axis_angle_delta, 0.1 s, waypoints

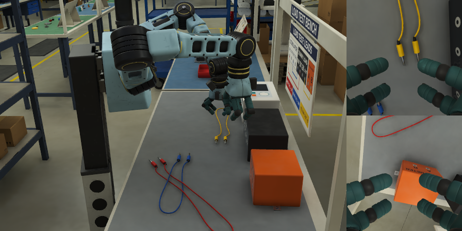R 341 -394 314, 0 0 -100, 0 100 0, 28, tips 19 -20 110, 19 24 110, -19 24 110, -19 -24 110. L 424 81 123, 3 8 -100, 88 -48 -1, 30, tips 19 22 109, 19 -25 110, -19 -25 110, -19 25 110. Base. Camera 6 -1375 776, 14 91 -40, 99 -16 -4

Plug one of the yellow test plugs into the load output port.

right position: 0.0 -0.1 0.0; rotation: -0.94 -0.30 -0.16 0.2; gripper: 1.5; thumb: 0.0 0.6 -0.2; index: 0.0 -0.7 -0.2; middle: 0.0 -0.7 -0.2; ring: 0.0 0.7 -0.2
left position: 1.9 2.7 -8.0; rotation: 0.06 -0.06 1.00 16.0; gripper: 2.0; thumb: 0.0 -0.6 -0.1; index: 0.0 0.5 -0.3; middle: 0.0 0.5 -0.3; ring: 0.0 -0.8 -0.3
base: 0.0 -0.1 0.0
